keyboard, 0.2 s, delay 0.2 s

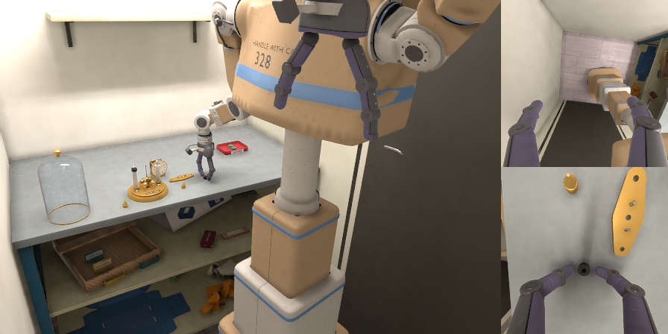R -159 690 1373, 1 100 0, -62 1 78, 31, tips 0 -24 146, 0 24 146. L 96 138 465, 0 100 0, -65 0 76, 126, tips 0 75 146, 0 -74 147. Base. Camera 1507, 2 43 90, 100 -4 0

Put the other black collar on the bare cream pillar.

R> x6 thumb 0 6 0 index 0 -4 0
